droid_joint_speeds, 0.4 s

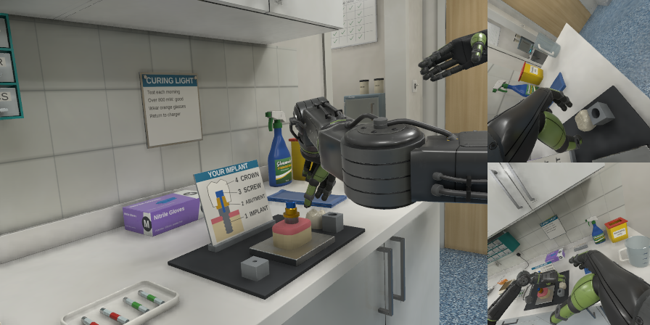R joints 78 45 -22 107 -96 82 -96, 479 -145 358, 9 89 -45, 99 -11 -2, 96, tips 15 -12 123, 21 106 124, 4 106 125, -13 107 122, -28 104 102. L joints 89 29 -78 66 94 -60 -44, 654 114 76, 32 10 -94, -30 95 0, 58, tips 15 -10 124, 24 -84 125, 7 -83 125, -10 -40 66, -21 -39 60. Torso joints 356. Camera 77 753 292, 79 -60 -14, -61 -79 -7

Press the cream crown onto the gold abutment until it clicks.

[0.00, 0.00, 0.00, 0.00, 0.00, 0.00, 0.00, 0.00, 0.000, 0.000, 0.000, 0.000, 0.000, 0.000, 0.000, 0.000, 0.000, 0.000, 0.000, 0.000, 0.000, 0.000, 0.000, -0.07, 0.01, -0.02, 0.04, -0.05, 0.07, 0.04, 0.39, 0.000, 0.000, 0.000, 0.000, 0.000, 0.000, 0.000, 0.000, 0.000, 0.000, 0.000, 0.000, 0.000, 0.000, 0.000, 0.000]
